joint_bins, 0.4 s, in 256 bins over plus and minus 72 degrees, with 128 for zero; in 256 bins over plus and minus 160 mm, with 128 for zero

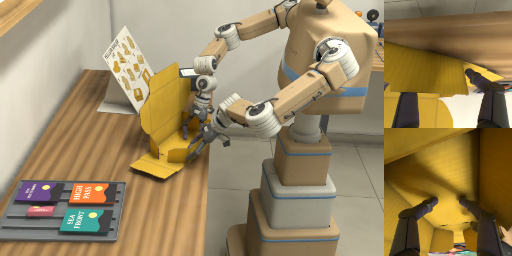R joints 70 4 -96 66 -56 -23 18, 454 -34 20, 25 20 -95, -61 79 0, 42, tips 0 -28 146, 0 31 147. L joints 57 20 -90 93 -38 -61 31, 464 87 38, 62 -12 -78, 16 99 -3, 58, tips 0 44 146, 0 -31 147. Torso joints 556. Base. Camera 596 1701 1048, -7 -87 -49, -100 7 3

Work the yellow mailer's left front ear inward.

128 128 128 129 128 128 128 132 128 128 128 128 125 128 128 129 130 130 126 127 129 0 128 101 119 128 157 112 128 128 128 128
